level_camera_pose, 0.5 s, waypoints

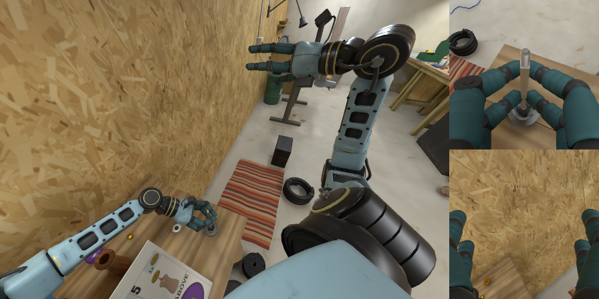R 113 111 444, -69 26 68, 71 42 56, 112, tips 19 -66 131, 19 66 131, -19 66 131, -19 -66 131. L -52 555 227, 82 57 -1, -1 0 -100, 0, tips 19 6 131, 19 -7 131, -19 -9 131, -19 9 131. Base. Camera 664, 0 68 73, 100 0 0
R528528361431526568571542556112t500500500i500500500m500500500r500500500 L487639307582557499499500400000t500500500i500500500m500500500r500500500 B500500500

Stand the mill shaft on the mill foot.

R528524361431526568571542556112 L487640307582557499499500400000t500500499i500502499m500504498r500496498
